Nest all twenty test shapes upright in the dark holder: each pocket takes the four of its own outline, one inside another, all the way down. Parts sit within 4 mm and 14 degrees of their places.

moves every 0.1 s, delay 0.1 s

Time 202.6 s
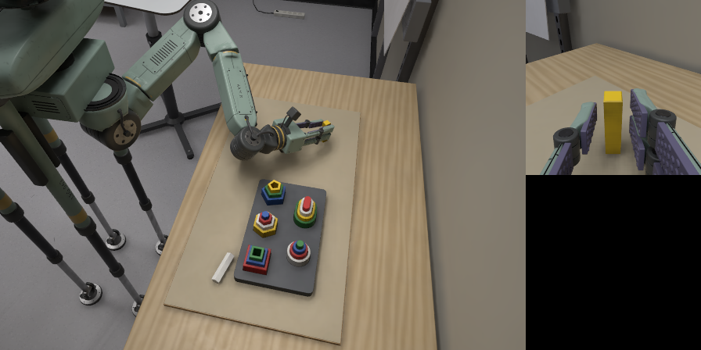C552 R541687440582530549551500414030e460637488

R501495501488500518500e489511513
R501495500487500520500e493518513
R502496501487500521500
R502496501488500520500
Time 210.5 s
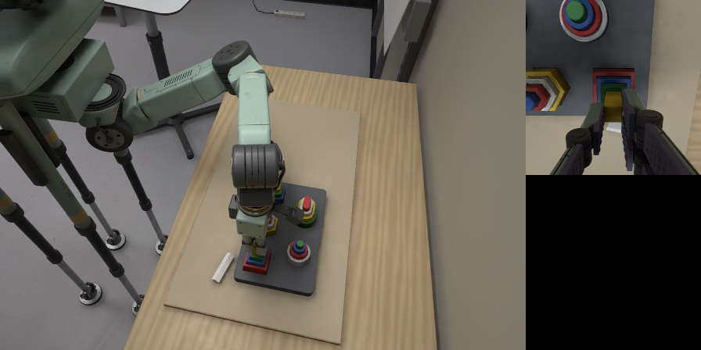C552 R496674344500600500479500402015e486631432

R500505500
R500505500
R500505500
R500506500
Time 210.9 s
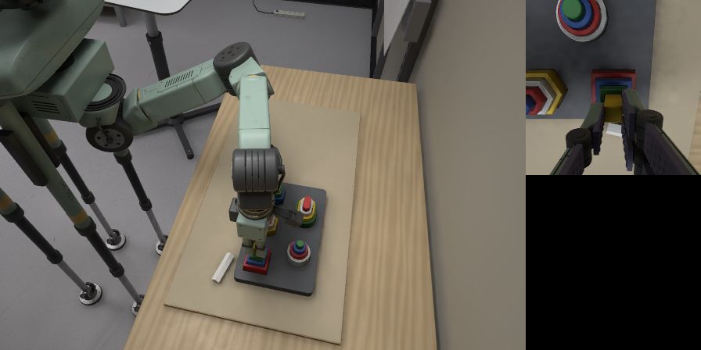C552 R496676344500600500479500402015e486632432

R500506500
R500506500
R500505500
R500504500
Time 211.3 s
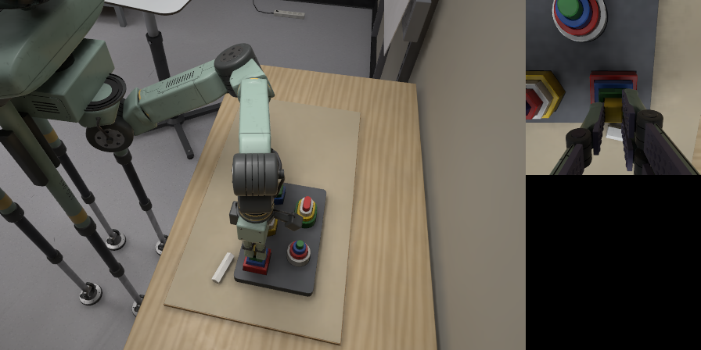C552 R496679344500600500479500402015e487633432

hold
hold
hold
R500500500499500501513
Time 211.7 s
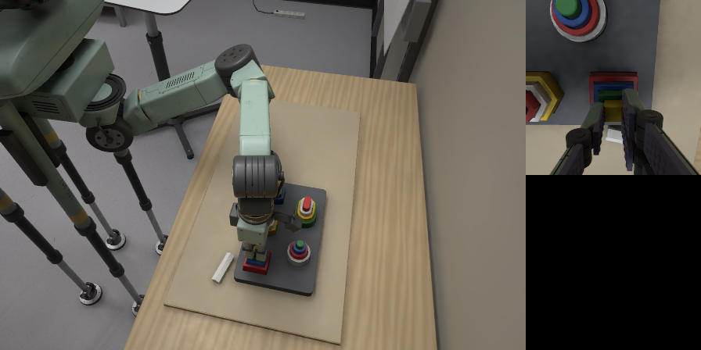C552 R496680344500600500479500402015e487634432

hold
R500500500500500500500
hold
hold
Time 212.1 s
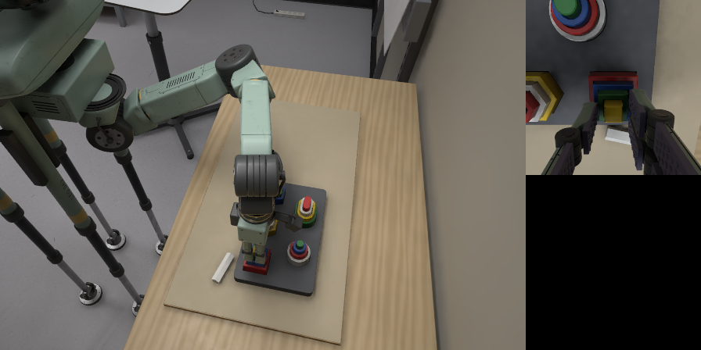C552 R496680344499600500479499402028e487634433

hold
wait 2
R500492500
R499485500500502500500
R495484499500507500500
